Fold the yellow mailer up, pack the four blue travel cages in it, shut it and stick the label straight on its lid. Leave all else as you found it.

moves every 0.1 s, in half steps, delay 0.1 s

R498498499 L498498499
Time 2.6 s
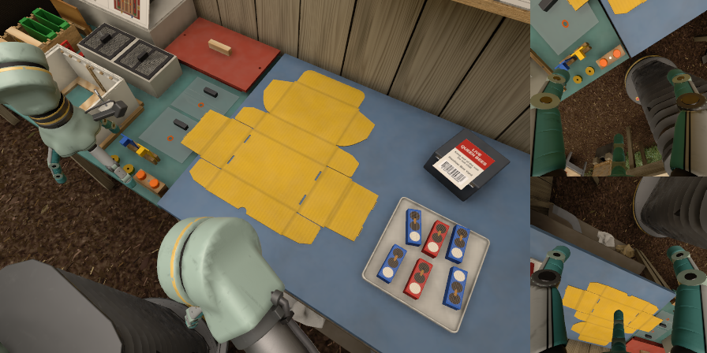C562 R483633266500600500419500559142t500418647i571541647m429541647e518598211 L411637333500600500581500442142t500582647i571459647m429459647e344589353

R498492499 L498492499
R498480499e500484503 L498480499e503484500
R498462499e500466503 L498464499e502468501
R497446498e500448503 L498446499e502450501
R497434498e500438503 L497434498e503440500
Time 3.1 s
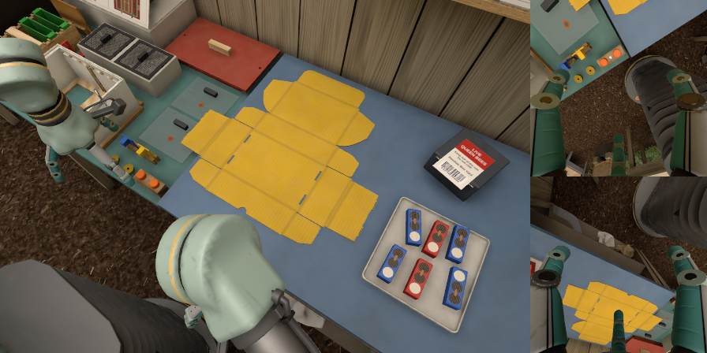C562 R483630267500600500419500558142t500418647i571541647m429541647e518596211 L411635333500600500581500442142t500582647i571459647m429459647e344587353

R497430498e498436503 L497430498e501436498
R498436499e499442504 L498436499e501442498
R498444499e499448504 L498446499e503448500
R498448499e500450503 L498448499e502452501
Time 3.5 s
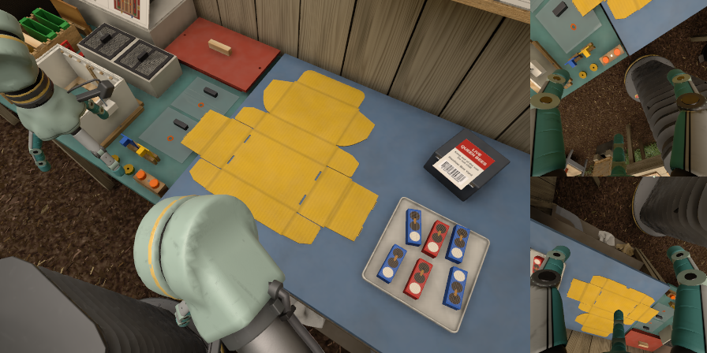C562 R483619266500600500419500559142t500418647i571541647m429541647e518585211 L411624333500600500581500442142t500582647i571459647m429459647e344576352

R497450500e500450503 L498450499e502452501
R498458499e502458501 L498458499e503458502
R497474498e502474501 L497474498
hold
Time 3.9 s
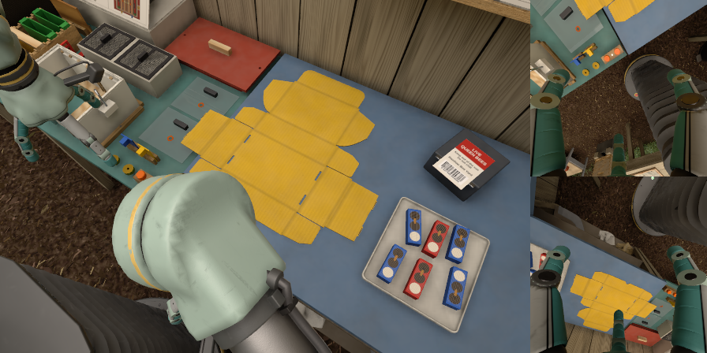C562 R483611267500600500419500559142t500418647i571541647m429541647e518576211 L411615333500600500581500442142t500582647i571459647m429459647e344568352

hold
hold
hold
L498496499
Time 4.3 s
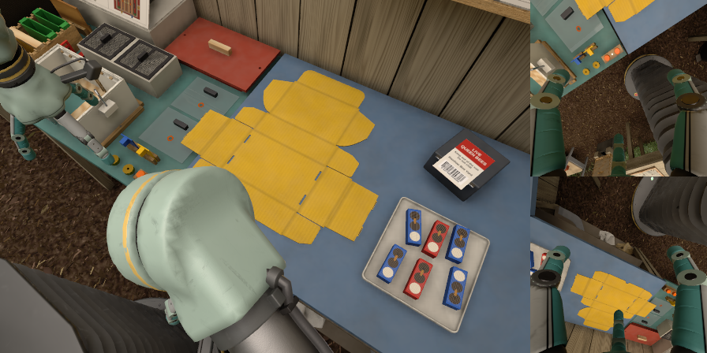C562 R483610266500600500419500559142t500418647i571541647m429541647e518575211 L411614333500600500581500442142t500582647i571459647m429459647e344566353

hold
B506494500
B516484500
B528472500
B537464500
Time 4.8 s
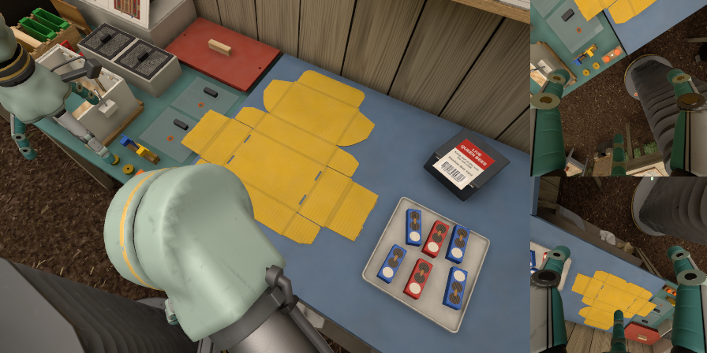C562 R485609267501600500419501558142t500418647i571541647m429541647e521575211 L412614333501600500581500442142t500582647i571459647m429459647e347566353

B542459500
B541459500
B535465500
B525475500
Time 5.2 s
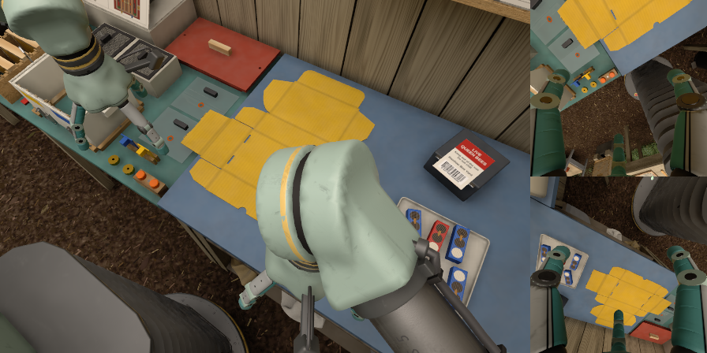C562 R509611271499600500419500559142t500418647i571541647m429541647e543575215 L437615337499600500581500442142t500582647i571459647m429459647e369566357

B513488500
hold
hold
hold
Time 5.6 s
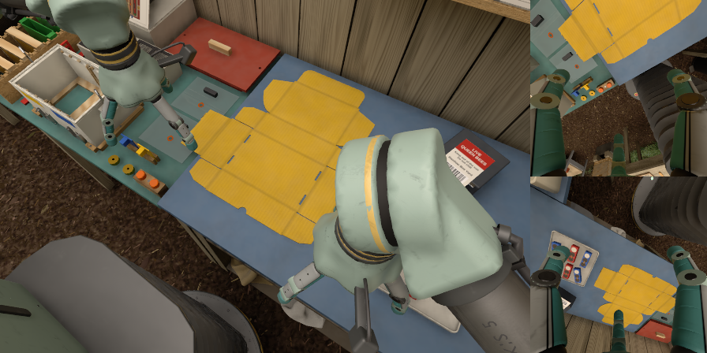C562 R518610272500600500419500559142t500418647i571541647m429541647e552575217 L445614338500600500581500442142t500582647i571459647m429459647e377566359

hold
hold
hold
hold
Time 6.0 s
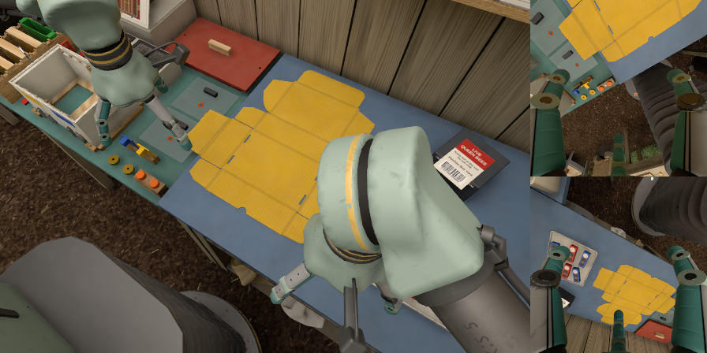C562 R517610272500600500419500559142t500418647i571541647m429541647e552575216 L444614338500600500581500442142t500582647i571459647m429459647e378566358

hold
hold
hold
hold
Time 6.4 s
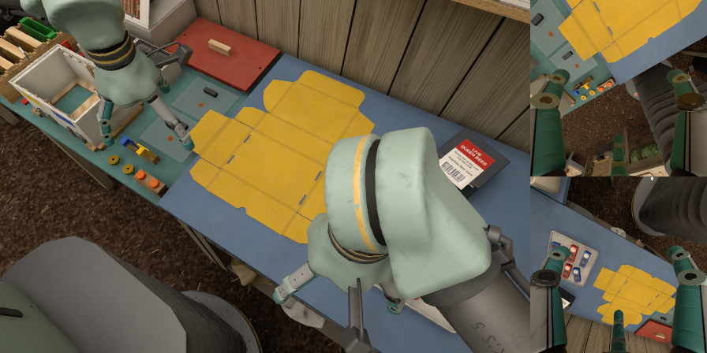C562 R517610272500600500419500559142t500418647i571541647m429541647e552575216 L444614338500600500581500442142t500582647i571459647m429459647e378566358

hold
R501500508500498503500t500507500i494497500m506497500 L505502504497488498500t500493500i494503500m506503500
R503502517502498504500t500512500i490494500m510494500 L507504508495476496500t500488500i489506500m511506500
R504506528504496508500t500511500i490494500m510494500 L512508514492462494500t500489500i490506500m510506500
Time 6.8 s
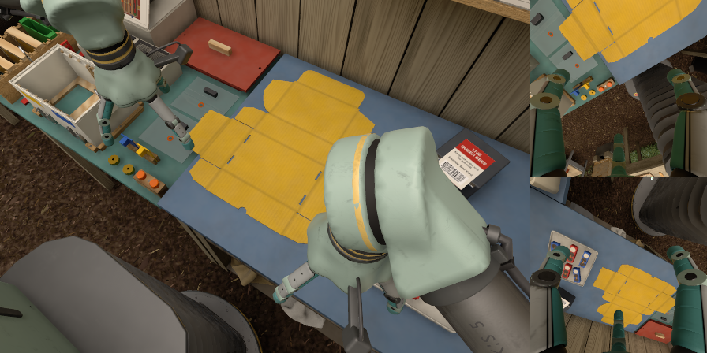C562 R517610272500600500419500558142t500420647i570540647m430540647e552575217 L445614339500600500582500442142t500581647i570460647m430460647e378566358

R508508533504496508500t500509499i491495499m509495499 L514510518492456494500t500491500i491506500m509506500
R510510537504496511500t500506500i491495500m509495500 L515512521490450493500t500494500i491506500m509506500
R510512540504496511500t500505500i490495500m510495500 L516514522489446494500t500495500i490506500m510506500
R512514541506496512500t500505500i490494500m510494500 L517516525486442495500t500495500i490505500m510505500
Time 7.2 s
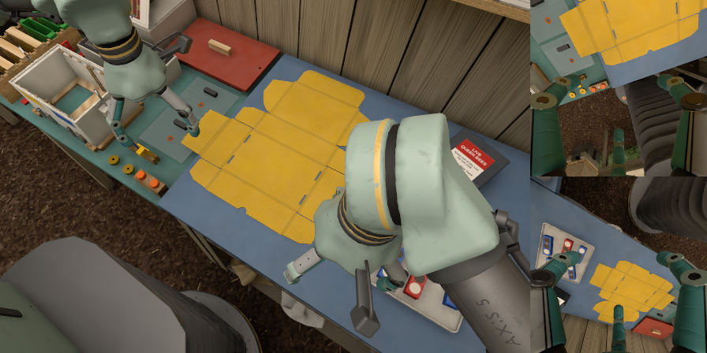C562 R519611278495600502418495556116t500433647i557533647m443533647e552577219 L447616341504600495593495464116t500567647i557467647m443467647e377571359

R514516545507496510500t500507500i490494500m510494500 L517518527486438495500t500493500i490505500m510505500
R518518546507496510500t500508500i490494500m510494500 L516520529484434495500t500492500i490505500m510505500
R518520546507496510500t500508500i490494500m510494500 L515522531484432495500t500492500i490506500m510506500
R520524547507498510500t500508500i490494500m510494500 L514524535482430497500t500492500i490506500m510506500
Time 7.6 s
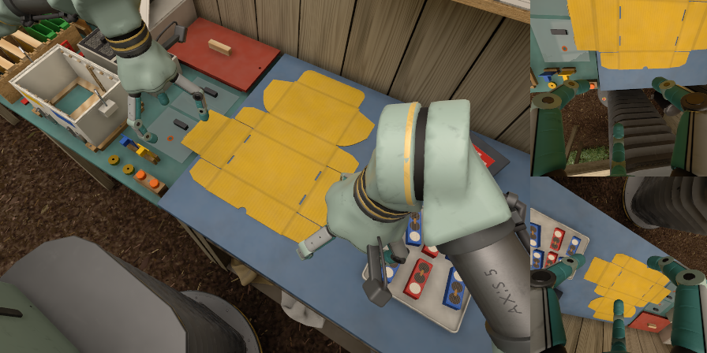C562 R521614286488599505417487554093t500441647i545526647m455526647e552581222 L451620346510599490600490500093t500559647i545474647m455474647e377577361

R522528548509498512500t500508500i490494500m510494500 L511528538481426499500t500492500i490506500m510506500
R524532548509498512500t500509500i490494500m511494500 L509530539480424500500t500491500i489506500m511506500
R526534546509498512500t500511500i489494500m511494500 L506534542479422502500t500491500i489506500m511506500
R527536545507498510500t500512500i489494500m511494500 L504536542478422503500t500488500i489506500m511506500
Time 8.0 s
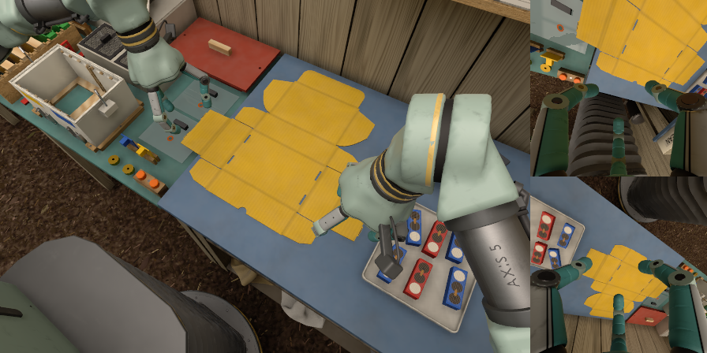C562 R525619294481598509417479552069t500451647i534519647m467519647e552586225 L453624352517597484590492542069t500549647i534480647m466480647e375585361

R526540542507498510500t500512500i495497500m505497500 L502538544476420505500t500488500i495503500m505503500
R528544540508500509500t500512500i495497500m505497500 L500540544475420507500t500487500i495503500m505503500e494552498
R529546539508500509500t500513500i497498500 L497540545475420507500t500487500e492552497
R530550537507500508500t500503499i494497498m506496498 L491544546474420508500t500497499i494504498m506504498e491552496
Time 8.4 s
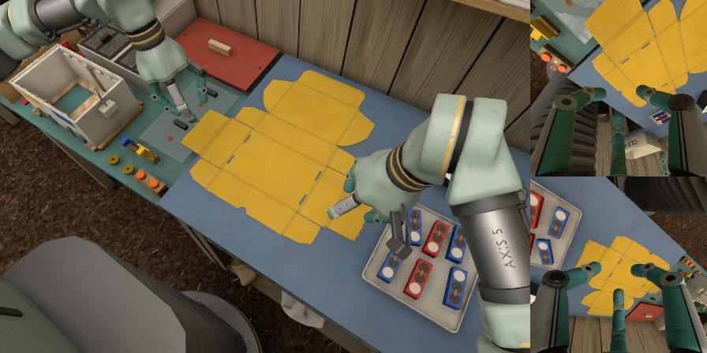C562 R529626302474596512418471550045t500465647i525514647m476514647e551591228 L454631360523595480561502579045t500535647i525485647m475486647e373592361

R529552534507500508500t500510496i485491493m515491493 L488546543476420509500t500490496i485509493m515509493e491546496
R530554530508502506500t500503499i497498499m503498499 L485548544474422511500t500496499i497502499m503502499e492546494
R530554527508502506500t500511497i491494496m509495496 L484548543474424511500t500489497i491505496m509505496
R528554523506502505500t500498502i508504503m492505503 L481548543474426511500t500502502i508496504m492496504
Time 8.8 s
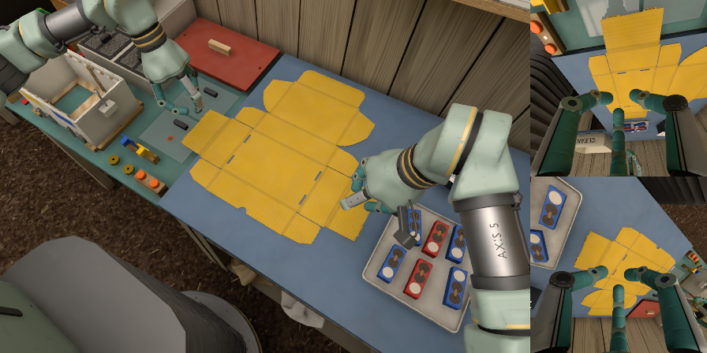C562 R534635309469594516420465549022t500476644i514508643m486508643e550597230 L453639368528593477518518597022t500525645i514492643m486492643e370601360

R527556520505502506500t500498502i507504503m493504503 L478548541476426512500t500502502i507496503
R525556516 L474548538476430512500
R525556513505504504500 L474548535476432512500m497498501
R523554512 L473548533477436511500m499499500
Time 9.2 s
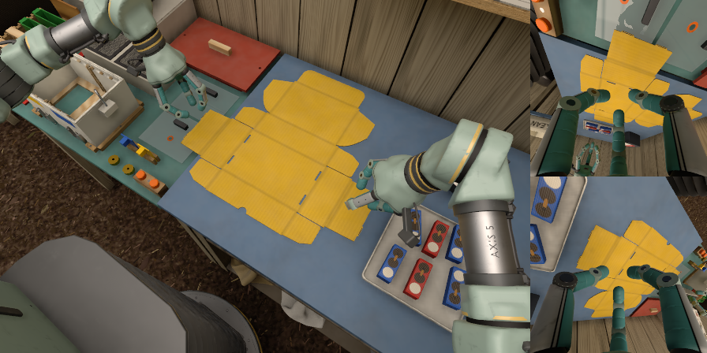C562 R539645313466592520422461549032t500475646i521512646m480512646e549602232 L449648375532592476475532591032t500525647i521488646m479489647e368608359

R521554508503502502500 L473546530479440512500
R521550505503502502500 L473542527482446511500
R518548503 L472538524482450511500
R516542502 L475536521484454511500
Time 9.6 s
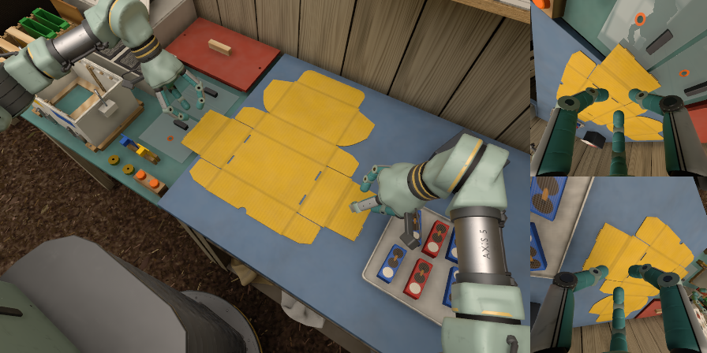C562 R543655315465591521423459549034t500475647i522512647m479512647e547607234 L445656381534591476442541571034t500525647i522488647m478488647e365613358

R512536501502502501500 L477530518486460509500
R508524499 L483520510491474506500
hold
hold
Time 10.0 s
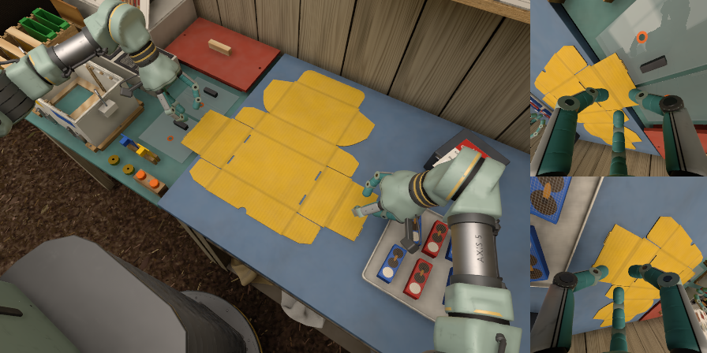C562 R546662316464591523424458549034t500475647i522512647m479512647e546611234 L441662384535591476425542551034t500525647i522488647m478488647e363616356

L500496497
hold
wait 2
R498496496 L500496497
R496494495 L498494496
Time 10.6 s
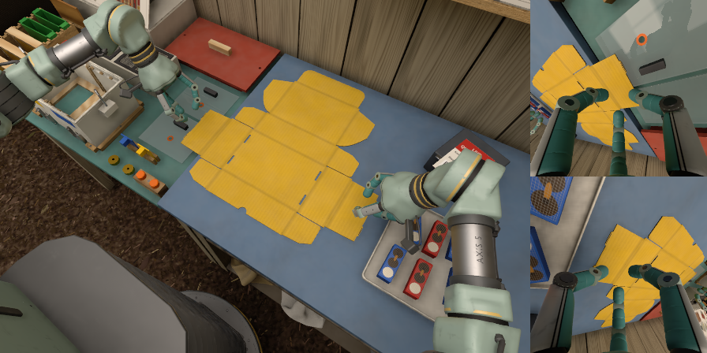C562 R546662316464591523424458550034t500475647i522512647m479512647e546611234 L441662384535591476424542550034t500525647i522488647m478488647e363616356

hold
hold
L500496497
hold
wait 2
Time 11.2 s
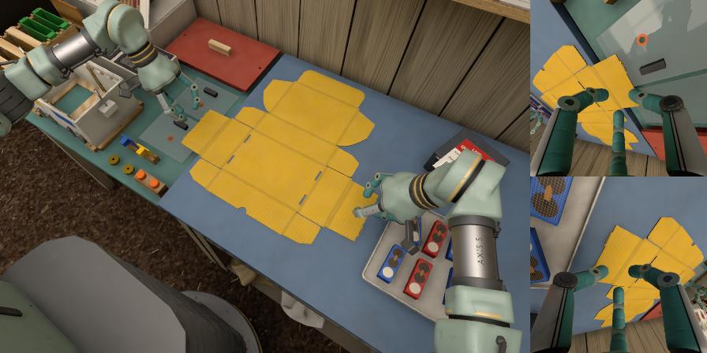C562 R546662315464591523424458550034t500475647i522512647m479512647e546611234 L441662384535591476424542550034t500525647i522488647m478488647e363616356

Re502484507
Re505470506
Re508458506
R498496499e506460509
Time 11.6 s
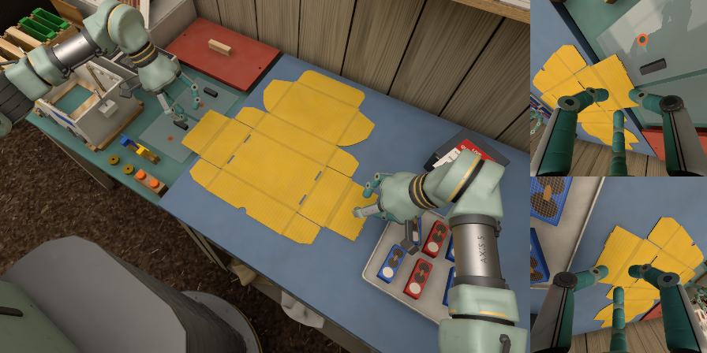C562 R546662315464591523424458550034t500475647i522512647m479512647e547609234 L441662384535591476424542550034t500525647i522488647m478488647e363616356

Re504460508
Re503460510
Re502458511
Re501462516
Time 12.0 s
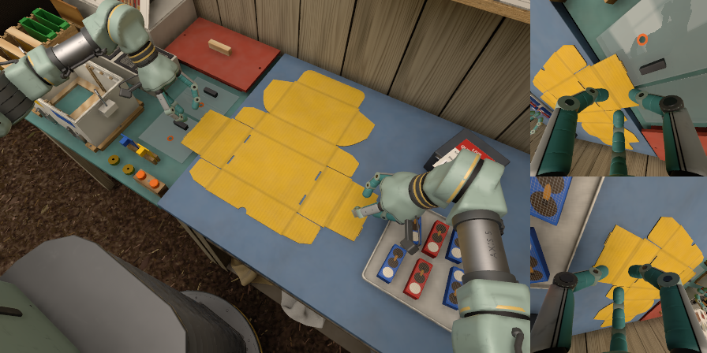C562 R546662315464591523424458550034t500475647i522512647m479512647e548601234 L441662384535591476424542550034t500525647i522488647m478488647e363616356

hold
hold
hold
hold
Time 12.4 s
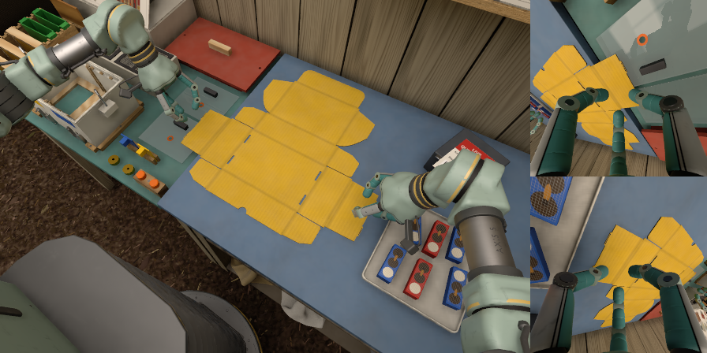C562 R546662315464591523424458550034t500475647i522512647m479512647e549596234 L441662384535591476424542550034t500525647i522488647m478488647e363616356

R502516501494500491500 L506516499504500505500
R502536504490500483500 L514536501507500510500
R503554510485502477500 L522554501509500514500
R503558510483502475500 L523558502509500514500
R501552508485502474500 L519554501509500514500
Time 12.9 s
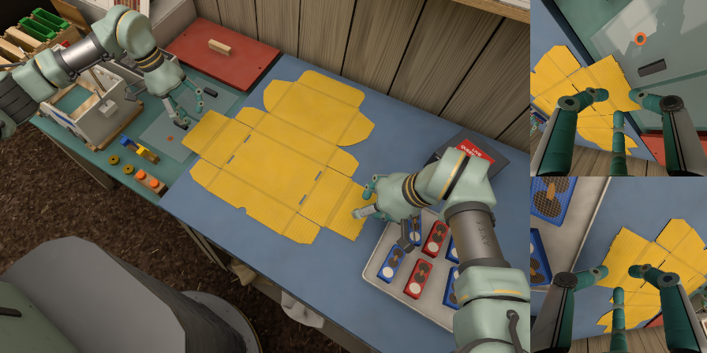C562 R547667316471594519422466552034t500475647i522512647m479512647e548597237 L443667385531593479422537551034t500525647i522488647m478488647e366617356

R496542505485500477500 L517544497510502513500
R491526506490500483500 L513528492508500509500
R483510510 L517512487
R480502510 L518502486502500501500
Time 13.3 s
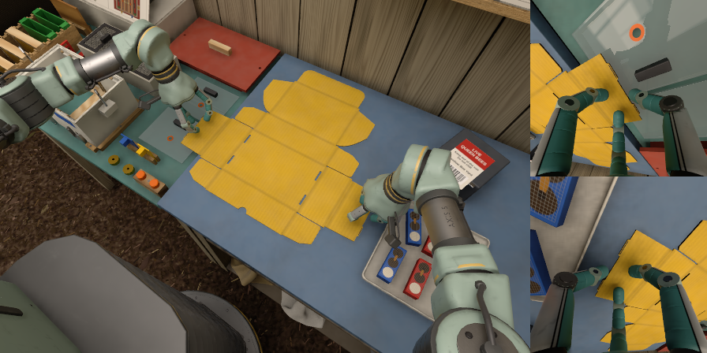C562 R547676318484598510418481554034t500475647i522512647m479512647e545598244 L446676385524596484420529553034t500525647i522488647m478488647e372620356

R476500512 L519498484
R484496508 L514492488
R489492504500500500500t500501500 L509490492t500498499
R496488499t500502500 L504484495t500496499
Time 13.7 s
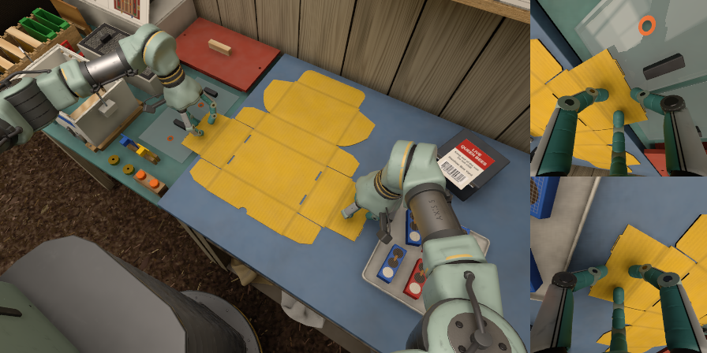C562 R544676320486599510418483555035t500473647i522512647m479512647e544598246 L448676383523596485420528553036t500528648i522488647m478488647e374620356

R497484498 L500482497
R497484498t500504499 L500482497t500495498
R497488498
Rt500505498 L500494497t500495498
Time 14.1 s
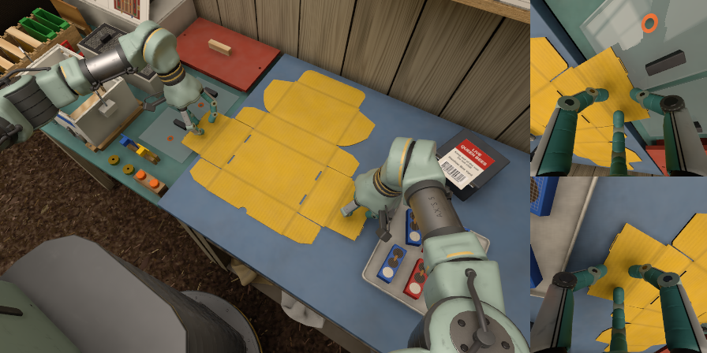C562 R544674320486599510418483555036t500472648i522512647m479512647e544597246 L449674383523596485420528553035t500527647i522487647m478488647e374619356

hold
Rt500506498 Lt500495499
R498496499500500503500t500506498 L500496497
R498488499509500512500t500506498 L501488496495500494500t500494498
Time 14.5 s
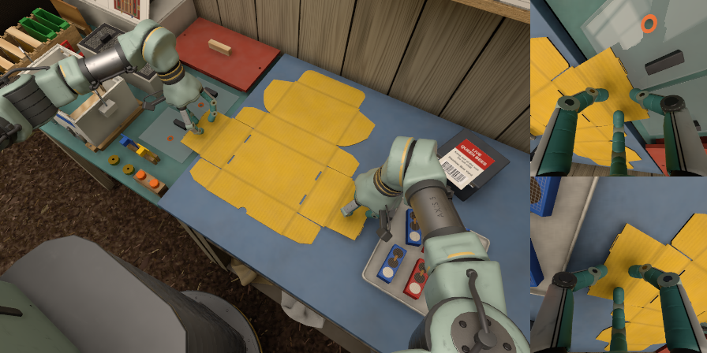C562 R544674320486599510418483555035t500473647i522512647m479512647e544597246 L449674383523596485420528553035t500527647i522487647m478488647e374619356

R497478498516500522500t500507498 L501478496492500487500
R497470498522500531500 L505468494487500481500
R492466497521500533500 L506464489487500481500t500493498
R490472490518500526500t500508497 L505470479487500483500
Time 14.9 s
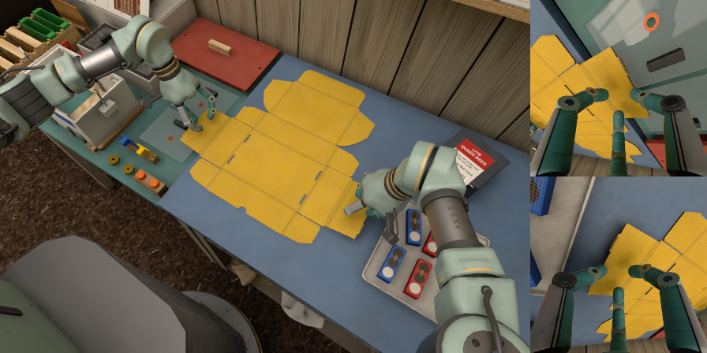C562 R544670320475595517421469553036t500472647i522512647m479512647e546598242 L449670383529594481422535552036t500528647i522487647m478488647e372619356

R485482477513500517500t500509497 L501482466t500491497
R481492461507498510500t500510497 L497492450t500490497
R476494448t500510497 L492494437t500489497e474528488
R475494437 L490496426t500489497e472530487
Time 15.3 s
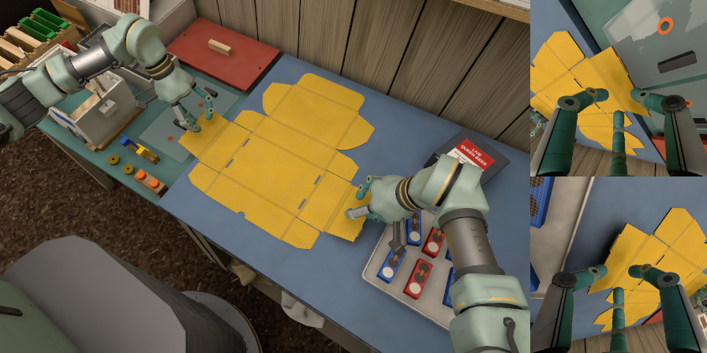C562 R543667316467591523424459550036t500473647i522512647m479512647e548599235 L449667379534591478424541550036t500528647i522487647m478488647e368619356

R472496430t500510497 L489496417t500489497
R480496423t500499501 L484496421t500501500
R480494423t500494502 L480494423t500506502
R480494426 L482496427t500507502
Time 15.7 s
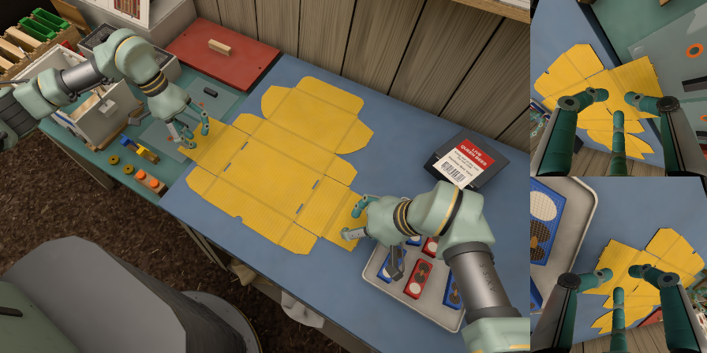C562 R539667304465591524424458550030t500481645i522512647m479512647e551599223 L447667365535591477424542550030t500519645i522487647m478488647e362624353

R481494434t500496501 L483494433
R483496445 L487494443
R486494458 L490494456
R488490476 L497490470
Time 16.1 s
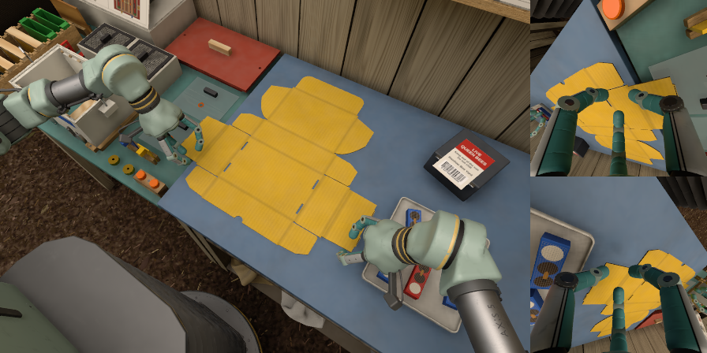C562 R536666293465591524424458550034t500476647i522512647m479512647e553598211 L444666354535591477424542550034t500525646i522487647m478488647e357626351

R489484492 L504486481
R486482505e501484508 L509482487
R484480508e501488516 L513482490
R483482510 L513482490
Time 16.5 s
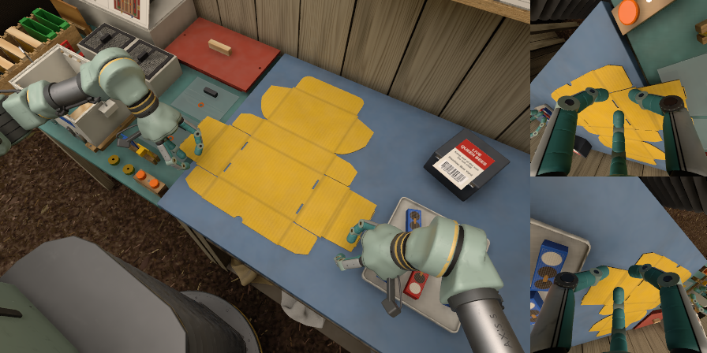C562 R535664292465591524424458550034t500476647i522512647m479512647e553597208 L445664351535591477424542550034t500525646i522487647m478488647e357627351

R484482508 L512482491
R489488504
L504492495
hold
